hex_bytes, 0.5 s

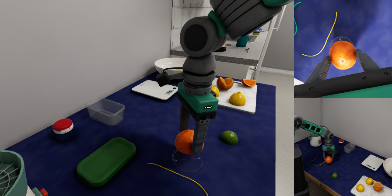R 112 305 338, 0 100 0, -21 0 98, 71. Camera 388, -1 47 88, 100 2 0

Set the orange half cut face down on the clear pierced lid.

8017E6A7C7FB8127FF380
